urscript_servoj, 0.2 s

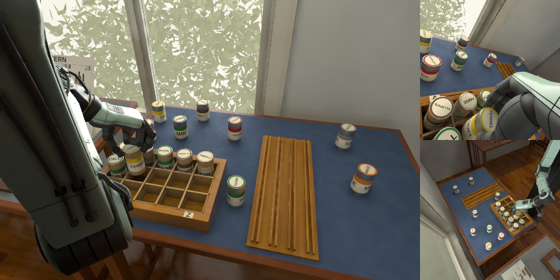R joints -55 -2 107 -38 -104 83, 400 237 151, 0 0 -100, 78 -62 0, 42, tips 20 25 148, 31 85 150, 8 86 150, -14 52 67. Torso joints 819. Base. Camera -22 -220 622, 71 35 -61, 43 -90 -3
servoj([-0.9541, -0.0280, 1.8683, -0.6704, -1.8156, 1.4501])
rq_move(162)
set_thumb([0.020, 0.025, 0.148])
set_index([0.031, 0.085, 0.150])
set_middle([0.008, 0.086, 0.150])
set_ring([-0.014, 0.052, 0.067])
set_torso([0.819])
set_base([0.000, 0.000, 0.0000])

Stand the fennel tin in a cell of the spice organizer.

servoj([-0.9526, -0.0308, 1.8651, -0.6668, -1.8098, 1.4526])
rq_move(195)
set_thumb([0.021, 0.035, 0.147])
set_index([0.031, 0.081, 0.149])
set_middle([0.008, 0.081, 0.148])
set_base([0.000, 0.000, -0.0003])
